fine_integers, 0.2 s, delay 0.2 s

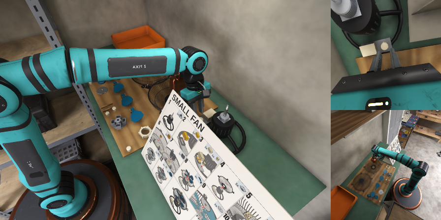R 729 -160 74, 3 -24 -97, -100 -3 -2, 24. Base. Camera 385 -523 637, 31 59 -74, 86 -51 -5
72896,-16023,7442,21252,-20779,2874,2351,0,0,0

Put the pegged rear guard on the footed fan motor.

67810,-5063,10036,21814,-22812,3911,2351,11,0,-1
